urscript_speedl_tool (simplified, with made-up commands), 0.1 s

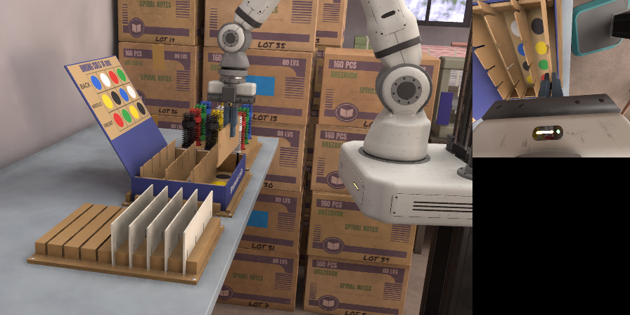R -3 295 1234, -1 100 -6, 98 0 -17, 2. Base. Camera 447, 1 28 96, 100 -4 0

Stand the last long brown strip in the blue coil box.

speedl(in_tool([0.003, 0.000, 0.053, 0.00, 0.00, 0.00]), a=5)
rq_move(254)
set_base([0.000, 0.000, 0.00])
